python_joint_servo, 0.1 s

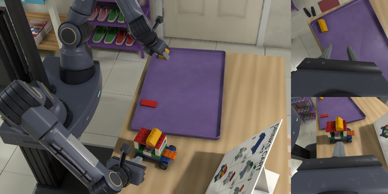R joints 42 32 8 92 31 72 51, 449 -307 120, 16 81 -57, 98 -19 0, 0. L joints -3 23 16 121 114 -61 122, 420 231 125, 24 41 -88, 86 -51 0, 50. Torso joints 517. Base. Camera 691 -958 1093, -21 68 -71, 97 22 -7
right.servo_j([0.740, 0.556, 0.145, 1.598, 0.532, 1.265, 0.886])
right.gripper.move(0.000)
left.servo_j([-0.058, 0.395, 0.273, 2.103, 1.983, -1.057, 2.121])
left.gripper.move(0.050)
torso.move(0.517)
base.move(0.000, 0.000, 0.000)

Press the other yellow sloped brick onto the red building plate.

right.servo_j([0.740, 0.555, 0.145, 1.598, 0.532, 1.265, 0.887])
left.servo_j([0.035, 0.390, 0.237, 2.115, 1.927, -1.065, 2.209])
